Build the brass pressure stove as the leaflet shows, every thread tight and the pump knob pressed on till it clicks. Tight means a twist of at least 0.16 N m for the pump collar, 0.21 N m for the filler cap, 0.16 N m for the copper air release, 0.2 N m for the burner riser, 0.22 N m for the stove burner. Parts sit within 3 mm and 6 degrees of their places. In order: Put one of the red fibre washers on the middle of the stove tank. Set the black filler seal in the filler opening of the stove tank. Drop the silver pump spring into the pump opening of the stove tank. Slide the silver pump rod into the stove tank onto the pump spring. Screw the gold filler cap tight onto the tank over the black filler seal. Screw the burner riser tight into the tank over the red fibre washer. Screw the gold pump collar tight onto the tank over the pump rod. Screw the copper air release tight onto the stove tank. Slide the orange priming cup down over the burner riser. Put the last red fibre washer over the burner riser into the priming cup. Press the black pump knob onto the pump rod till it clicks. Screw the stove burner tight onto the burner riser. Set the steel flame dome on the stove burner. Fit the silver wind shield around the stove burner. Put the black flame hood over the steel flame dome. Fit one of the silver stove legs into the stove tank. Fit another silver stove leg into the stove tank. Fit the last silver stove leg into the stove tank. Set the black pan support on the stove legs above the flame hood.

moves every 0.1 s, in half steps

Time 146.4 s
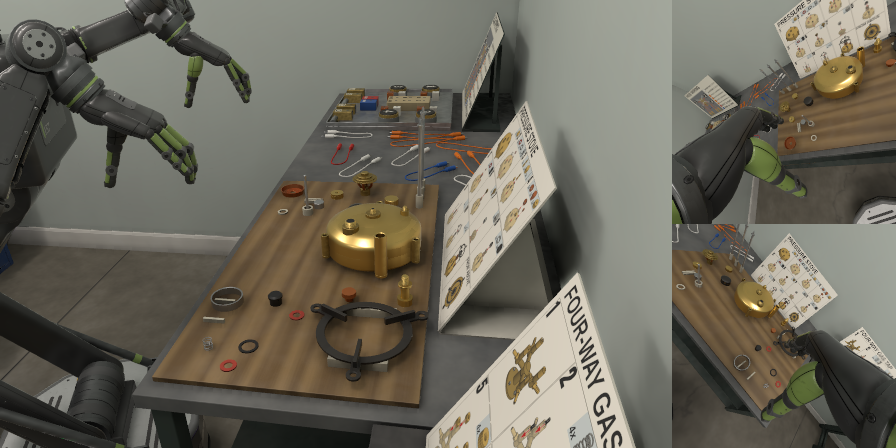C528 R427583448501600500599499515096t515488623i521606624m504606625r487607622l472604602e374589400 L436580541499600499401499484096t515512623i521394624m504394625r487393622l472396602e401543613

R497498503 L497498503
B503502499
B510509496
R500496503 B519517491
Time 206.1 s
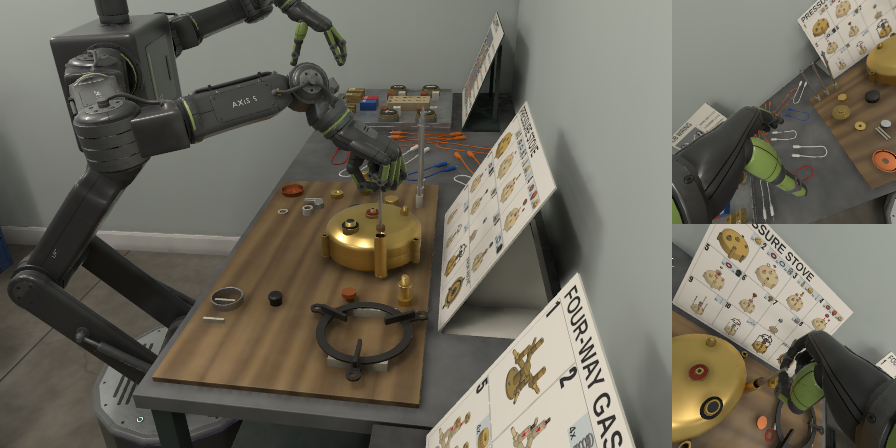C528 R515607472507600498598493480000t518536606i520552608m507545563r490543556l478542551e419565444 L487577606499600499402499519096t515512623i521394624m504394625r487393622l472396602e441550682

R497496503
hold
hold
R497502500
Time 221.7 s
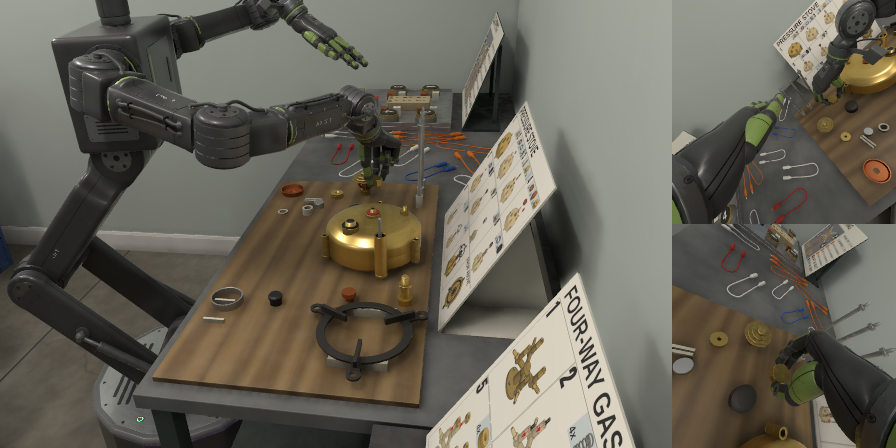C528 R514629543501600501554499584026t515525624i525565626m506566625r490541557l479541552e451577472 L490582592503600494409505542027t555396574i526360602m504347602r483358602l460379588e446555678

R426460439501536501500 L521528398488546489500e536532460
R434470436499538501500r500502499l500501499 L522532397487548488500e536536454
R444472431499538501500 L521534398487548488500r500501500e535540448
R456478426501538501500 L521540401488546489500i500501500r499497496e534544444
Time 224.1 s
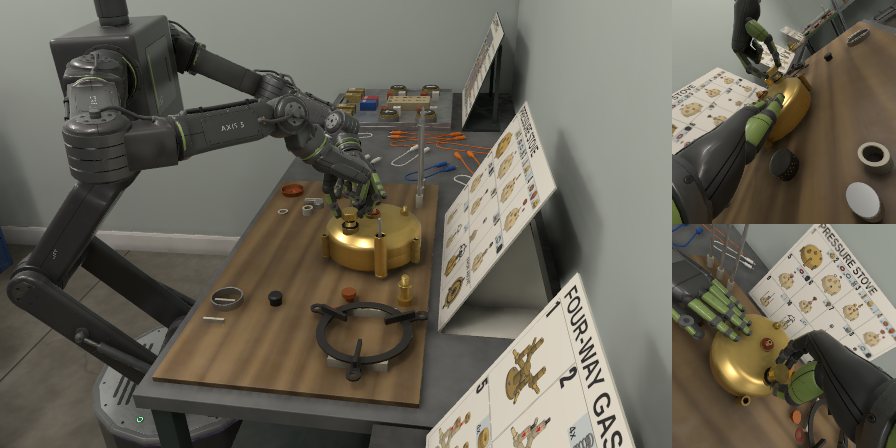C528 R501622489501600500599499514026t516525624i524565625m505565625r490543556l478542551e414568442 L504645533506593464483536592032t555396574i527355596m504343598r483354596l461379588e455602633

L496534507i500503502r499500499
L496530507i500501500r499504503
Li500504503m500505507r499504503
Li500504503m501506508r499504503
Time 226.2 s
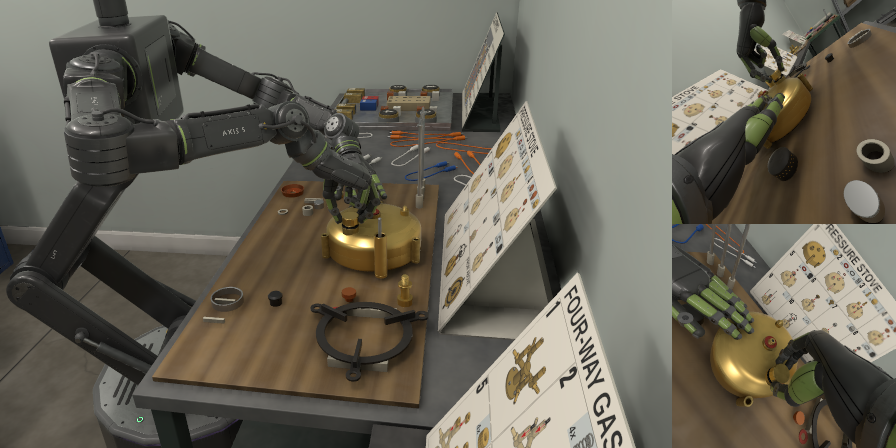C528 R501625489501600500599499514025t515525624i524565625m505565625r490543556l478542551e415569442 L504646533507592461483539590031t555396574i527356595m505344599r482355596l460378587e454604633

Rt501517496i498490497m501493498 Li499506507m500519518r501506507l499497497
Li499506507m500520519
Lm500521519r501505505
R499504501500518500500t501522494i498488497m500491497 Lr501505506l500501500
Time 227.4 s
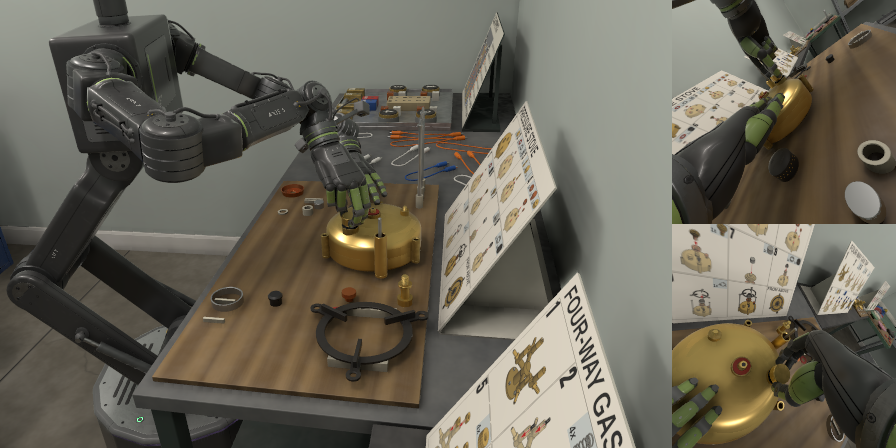C528 R502625489501600500539500408025t513525624i524565625m506566624r490543556l478542551e438574457 L504645532508592461483540590030t555396574i527357597m504346601r482356598l460377585e454604633

R500502503497604503500e569470564
R500502503497604503500t506523493e560456562 Lm500523519r502503504
R500502503499606501500e552450559 Li499504505e505492491
R500500503500596500500e540460549
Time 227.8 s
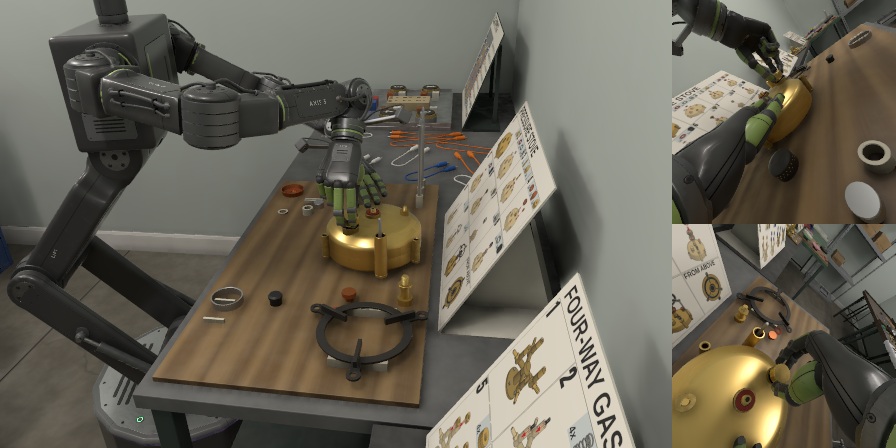C528 R502625489499600499464499407025t514526624i524565625m506566625r490543556l478542551e450566469 L504645532507592461483540590030t555396574i527357597m505346601r482355598l460377585e454604633

R500500503500564500500e523478531 Li499504504r501503503
R501500501500536500500 Li498507507r501502503
R501500501500522500500e508494512 Li498506506e506490490
R501502501500520500500 Li499504504m499523519
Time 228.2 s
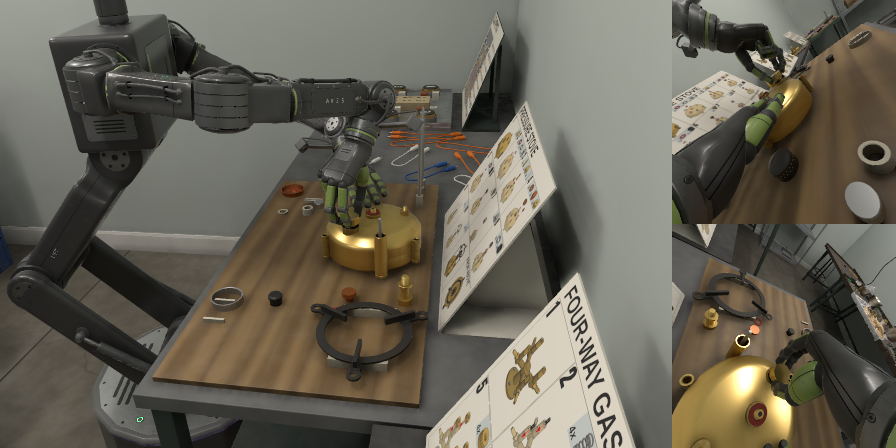C528 R503625489499600499436499423025t515526624i524565625m506566625r490543556l478542551e454563474 L504645532507592461483540590029t555396574i527357598m504346601r482355598l460377585e454604633

R501502501500520500500e506494511 Lr502505505e506494490
R501500501500520500500 Lm500524520r502506505
R501500501500520500500 Li499504504r502505504
R501502501503520500500e505496507 Lr501502502e506492490
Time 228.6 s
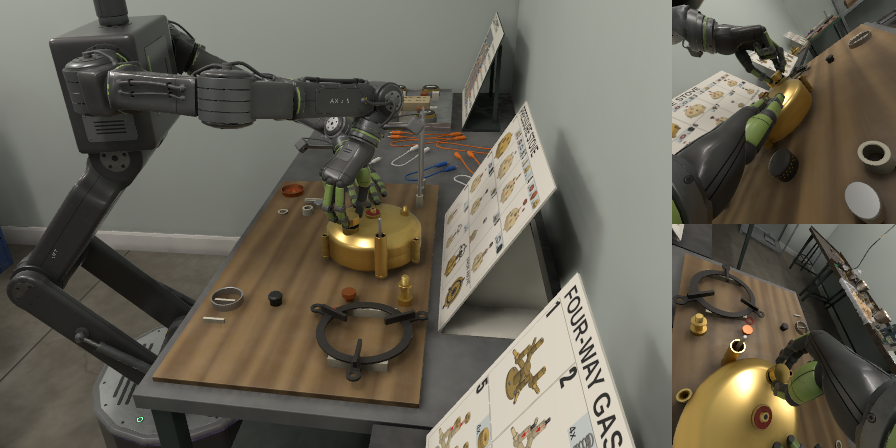C528 R503625489499600499424499435025t515526624i524565625m506566625r490543556l478542551e455563476 L504645532508592461483540590029t555396574i527357597m504346601r483356598l460377585e454604633

R500504506501518501500e508470518 Lr501503502
R502502504500518500500e512444529
R501500501500514500500e507450525 Li499503504r501503503
R501500501501508499500
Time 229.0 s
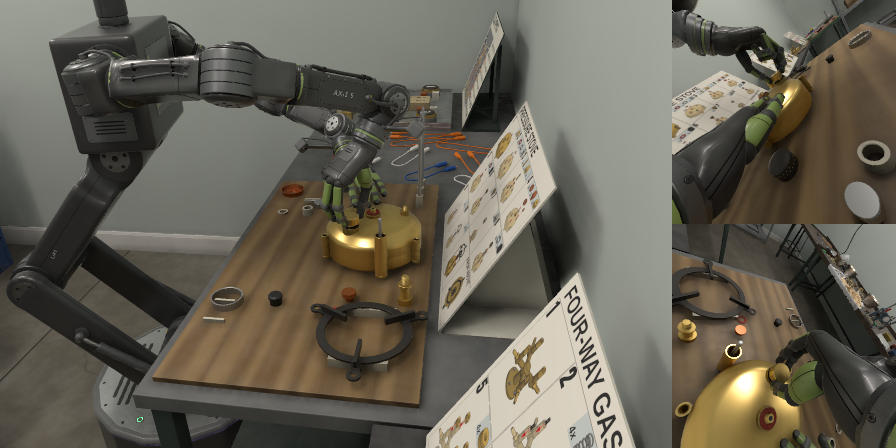C528 R503625489499600499417499445025t516526624i524566625m506566625r490543556l478542551e457554480 L504645532508592461483540590030t555396574i526357597m504346601r483356598l460377585e454604633

Lr501502503
Rt503522494i497485496 Li499503503r501503504
R501502501500498500500t502518495i497488496m500492497 Li499502502m500525521r500503504
R501500501500494500500t501507499i499495499m500497499 Li500503502r500502503
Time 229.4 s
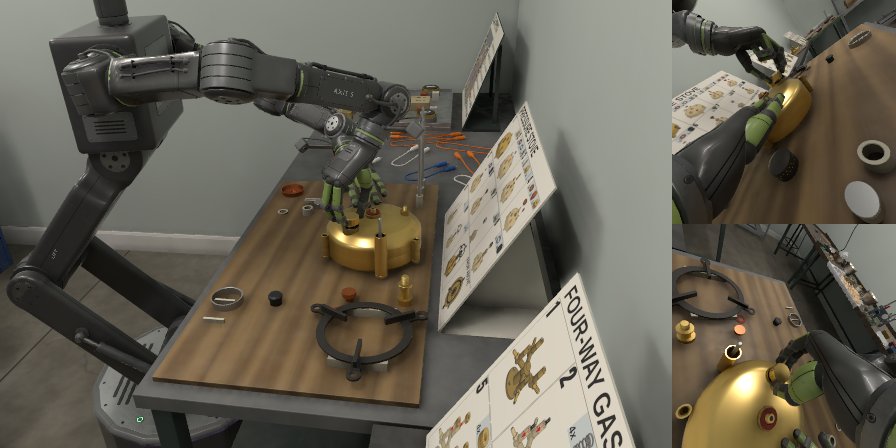C528 R503625489499600500416499445025t516526624i524566626m506566625r490543556l478542551e457553480 L504645532508592461483540590030t555396574i526357597m504346601r483356598l460377585e454604633

R500500503500486500500t500499500i501501500m500501500 Li500503503r500502502
R500500503500452500500t500497500i501503500m500503500 Lr500502502
R500500500500414500500t500495500i500504500m500505500 Li499504504m500526521
R500498500500394500500t499494500i499507499m500506500r500499502l500499501e471466463 Li499504504
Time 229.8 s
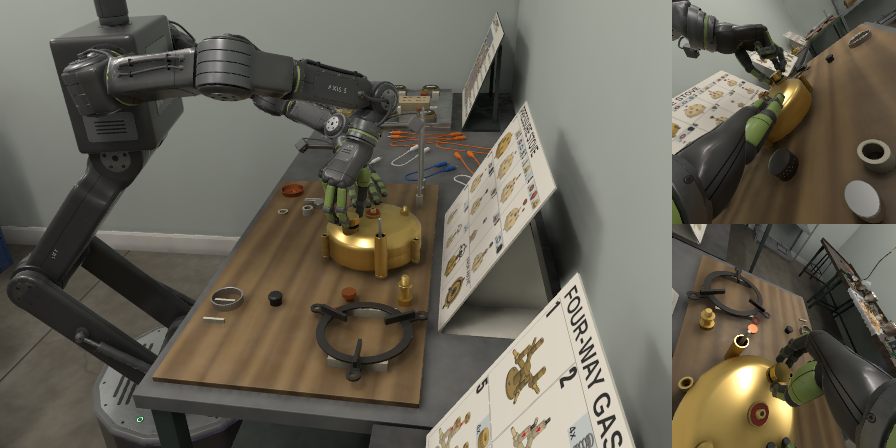C528 R503625489499600499440499420032t516523624i525570626m505570625r490543556l478542551e455551478 L504645533508592461483540590030t555396574i527357596m504346601r483355597l460377585e454604633

R499498501500392500500t499497500m501505500r500498506l501498505 Lm500527522
R499498501500392500500i500503500r500499505l500498504 Li499504505
R499498501500392500500r500499503l501499506e448498435 Li499505505r499502502
R497498500500392500500i500499500r500498503e436520422 Li499504505
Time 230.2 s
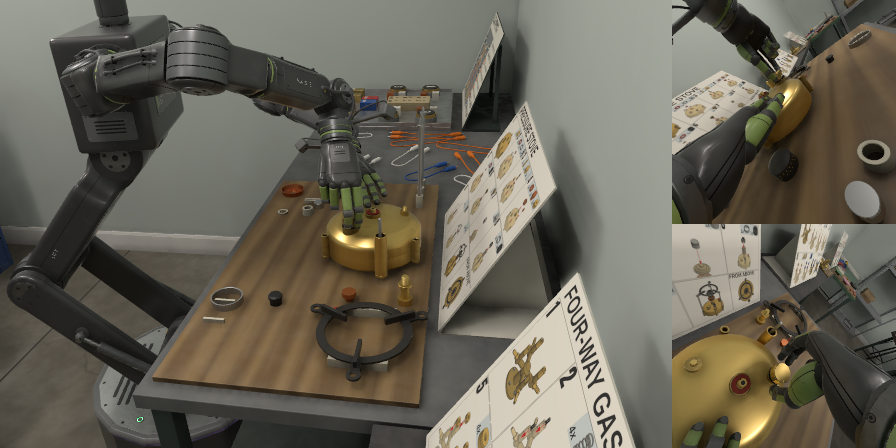C528 R502625490499600499517499402040t515519624i524575625m506574625r490541561l478539556e446546467 L504645532508592461483540590029t555396574i527357597m504346601r483356598l460377585e454604633

R499498499500392500500r500498503l501500504 Li500503504
R500498500501392499500r500499503l500500502e419528425 Lm500527522
R500498500501394499500
R500498500500398500500r500501501 Li500503503
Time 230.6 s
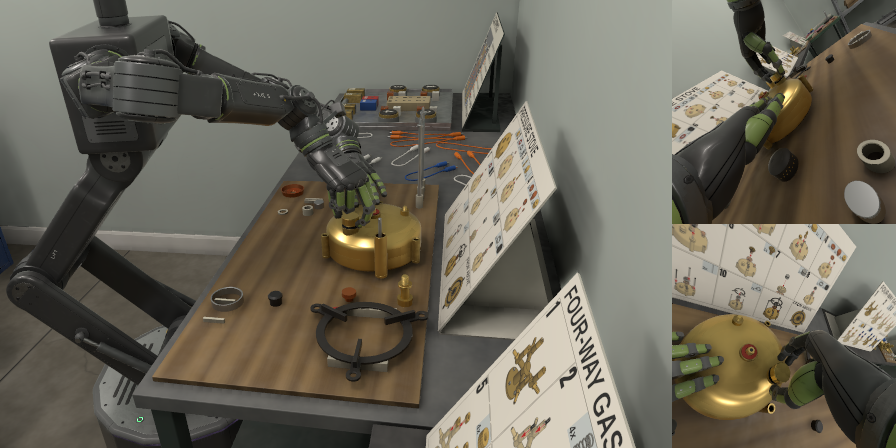C528 R501625490500600499583500444040t515519624i524574625m506575625r490539565l479539559e429552451 L504645532508592461483540590030t555396574i527357597m504346601r483356598l460377585e454605633

R500498500500400500500r500501501
R500500500501410499500r500501501e442508469 Lm500528522
R501500499501424499500
R503498500503432500500
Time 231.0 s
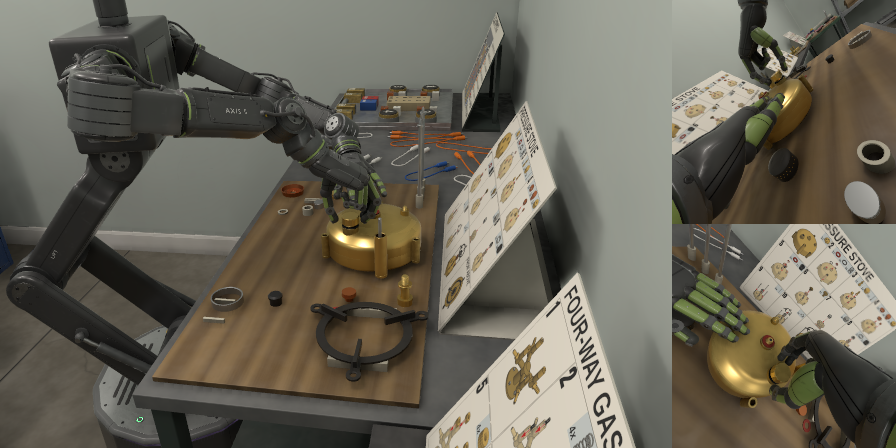C528 R500625489501600499600499508040t515520624i524574625m506575625r490540566l479539559e418554444 L504645532508592461483540590029t555396574i527357597m504346601r482356598l460377585e454605633

R501500499501434501500 Lm501528522
R503498497500436500500
R503498500500438500500e500524497
R501500501500436500500e508540500
